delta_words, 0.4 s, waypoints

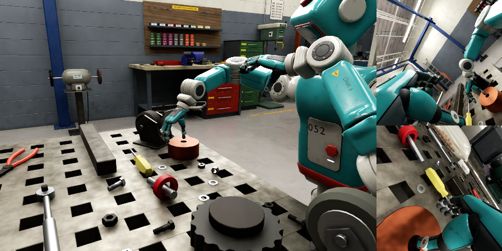R -37 253 751, 5 100 -6, -82 1 -57, 49, tips 10 1 82, 14 60 83, 3 60 83, -8 61 81, -18 61 71. L 151 62 584, -42 74 52, 52 67 -54, 60, tips 10 4 82, 14 -65 83, 2 -66 83, -8 -67 81, -19 -66 69. Camera 315, 0 27 96, 100 -1 0

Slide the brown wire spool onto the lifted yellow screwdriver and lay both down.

R away 4 tipaway 0 open 1t500501500i500500500m500501500r500500500l500500500 L down 1 away 1 tipnear 1 cw 1 tipleft 1t500500500i500499500m500500500l501500500
